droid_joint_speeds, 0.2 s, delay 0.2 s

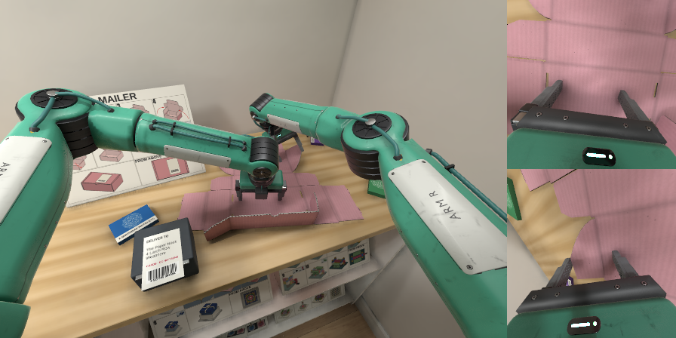R joints 96 -6 -119 36 -88 94 31, 777 -89 36, 6 -50 -86, -12 85 -51, 79. L joints 101 19 -107 106 77 -74 93, 570 15 17, 32 2 -95, 6 -100 0, 110. Torso joints 547. Base. Camera 134 6 488, 77 5 -64, 7 -100 0

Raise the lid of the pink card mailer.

[0.10, 0.03, 0.03, 0.07, 0.02, 0.07, 0.00, 0.14, 0.01, 0.01, 0.00, 0.02, -0.01, 0.00, 0.02, 0.00, 0.001, 0.000, 0.000, 0.00]
